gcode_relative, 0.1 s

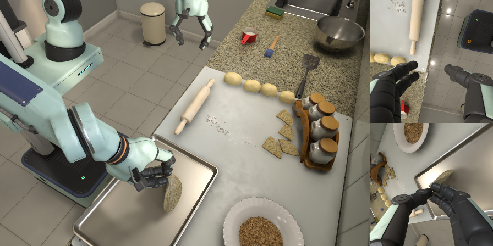R 805 -208 152, 31 37 -87, -54 -69 -49, 0, tips 0 -8 178, 15 8 180, -15 9 179. L 625 310 180, 7 0 -100, -96 -26 -7, 62, tips 0 43 176, 15 -41 178, -15 -41 178. Camera 983 -450 735, -27 56 -78, 88 47 2

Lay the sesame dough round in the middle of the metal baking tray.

T1 G91 G1 X-9.1 Y-11.6 Z-14.4
T2 G91 G1 X0.0 Y0.0 Z0.0 A0.0 B0.0 C0.0 S62.2
